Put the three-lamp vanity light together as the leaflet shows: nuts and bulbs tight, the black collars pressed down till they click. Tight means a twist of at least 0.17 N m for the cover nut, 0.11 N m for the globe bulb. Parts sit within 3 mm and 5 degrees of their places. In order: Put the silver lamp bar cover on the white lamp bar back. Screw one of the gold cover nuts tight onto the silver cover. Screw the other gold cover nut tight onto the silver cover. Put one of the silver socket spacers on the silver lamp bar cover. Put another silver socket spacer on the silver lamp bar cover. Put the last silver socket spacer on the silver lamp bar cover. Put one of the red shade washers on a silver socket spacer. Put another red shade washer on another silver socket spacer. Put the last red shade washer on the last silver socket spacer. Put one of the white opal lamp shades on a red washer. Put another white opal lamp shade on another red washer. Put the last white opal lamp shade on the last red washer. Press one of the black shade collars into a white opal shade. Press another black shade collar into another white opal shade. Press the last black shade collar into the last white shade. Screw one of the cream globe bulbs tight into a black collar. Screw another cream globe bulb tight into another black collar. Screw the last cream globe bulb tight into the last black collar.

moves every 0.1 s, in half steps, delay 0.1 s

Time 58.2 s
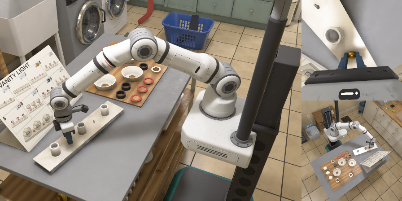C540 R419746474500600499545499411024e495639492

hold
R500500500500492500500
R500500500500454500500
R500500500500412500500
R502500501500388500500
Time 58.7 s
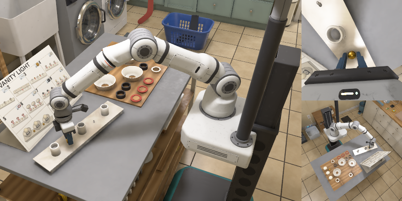C540 R419746474500600500570499429031e495640492

R502500501500384500500
R500498500500384500500
R500498500500382500500
R500500500500382500500
R500500500500382500500
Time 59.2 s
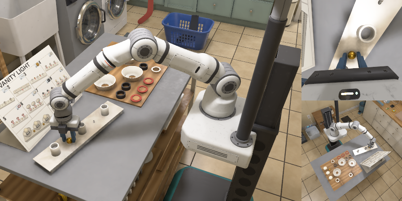C540 R419746474500600500597500524031e496639492

R500500500498384499500
R500498500498384499500
R500500500500382500500
R500500500500382500500
R500500500500382500500
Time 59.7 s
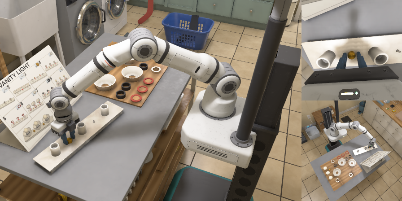C540 R419746474500600499539501592031e495639492

R500498500500384500500
R500498500500384500500
R503500499500382500500
R500500500500382500500
R500500500500382500500
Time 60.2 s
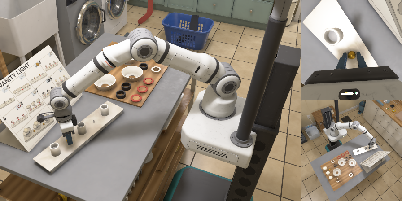C540 R419746474500600499433501574031e495639493

R500500500500384500500
R502500501500384500500
R500500500500382500500
R500498500500382500500
R500500500500382500500
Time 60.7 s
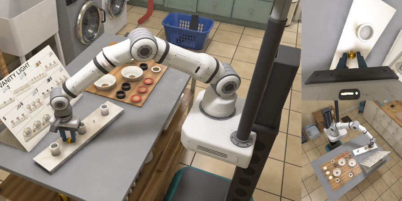C540 R419746474500600499400500490031e495640492

R500500500500384500500
R500500500500384500500
R500498500500382500500
R502498501500382500500
R502500501500390500500
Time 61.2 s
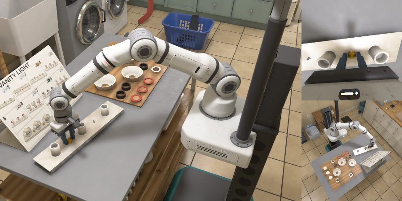C540 R419746474500600500458500409031e495639492

R500500500500430500500
R500500500500472500500
hold
hold
R500498500500500500481
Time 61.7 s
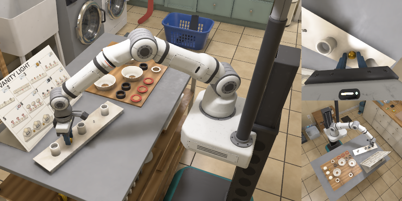C540 R419746474500600500498500400031e495639492

hold
hold
hold
R500500500500508500500
R500500500500546500500
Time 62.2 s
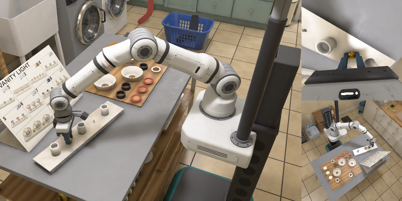C540 R419746474500600500497500400024e495639492

R500500500500588500500
R500500500500612500500
R500500500499616502500
R500500500499618502500
R500500500500618500500
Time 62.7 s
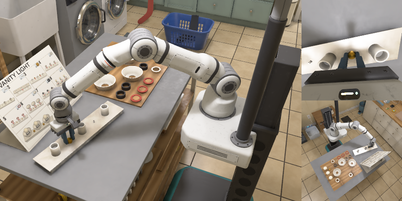C540 R419746474500600500419500441024e495639492

R500500500500618500500
R500500500500616500500
R500500500500616500500
R500500500500618500500
R500500500500618500500
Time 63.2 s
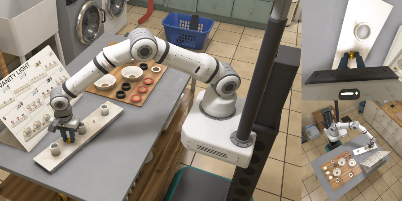C540 R419746474500600499413500549024e495639492

R500500500500618500500
R500500500500618500500
R500500500500618500500
R500500500500616500500
R500500500500616500500
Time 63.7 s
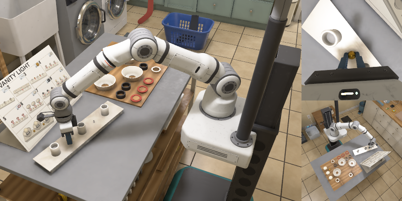C540 R419746474500600499497501600024e495639492

R500500500500618500500
R500500500501618498500
R500500500501618498500
R500500500500616500500
R500500500502616501500
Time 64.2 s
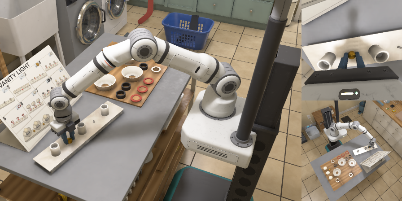C540 R419746474500600499584500554024e495639493

R500500500502618501500
R500500500500618500500
R500500500500618500500
R500500500500618500500
R500500500500618500500
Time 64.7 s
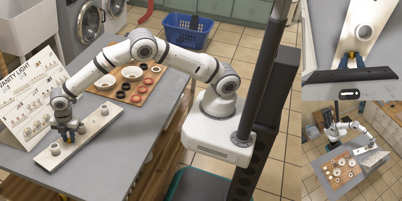C540 R419747474500600499593500464024e495639492

R500500500500616500500
R500500500500608500500
R500500500500572500500
R500500500500530500510
R500500500500506500507
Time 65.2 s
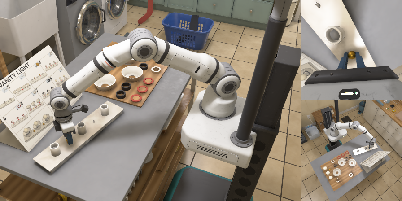C540 R419747474500600499546499411024e495639492

hold
hold
R500500500500492500500
R500500500500454500500
R500500500500412500500
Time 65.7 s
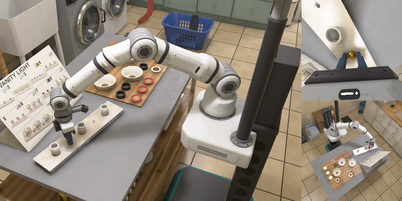C540 R419747474500600499563499422031e495640492

R502500501500388500500
R502500501500382500500
R500500500500382500500
R500498500500382500500
R500498500500382500500
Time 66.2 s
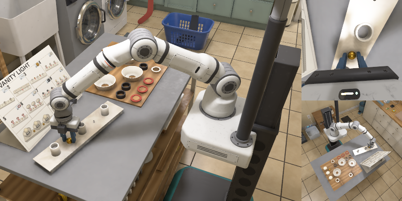C540 R419747474500600500600500503031e495640492

R500500500500382500500
R500500500500384500500
R500500500500384500500
R500498500500382500500
R502500501501382498500
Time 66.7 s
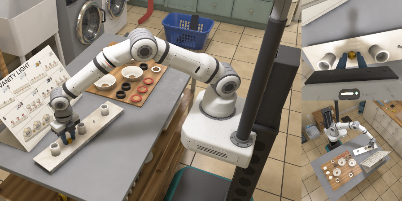C540 R419747474500600500539501592031e495639492

R500500500501384498500
R500500500500384500500
R500498500498382499500
R502498501500382500500
R500500500500382500500
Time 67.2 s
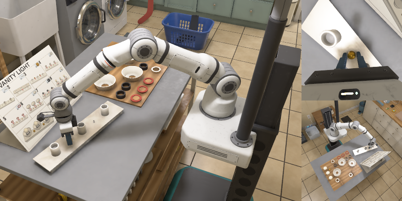C540 R419747474500600499449500586031e495639492

R501500498500382500500
R500500500500384500500
R500500500500384500500
R500500500500382500500
R500500500500382500500
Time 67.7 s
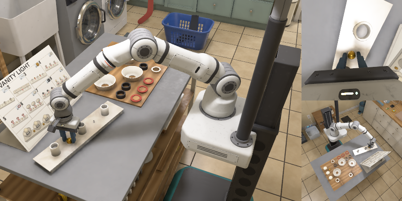C540 R419747474500600500400500500031e495640492

R500500500500382500500
R502498501500384500500
R500498500500384500500
R500500500500382500500
R500500500500382500500
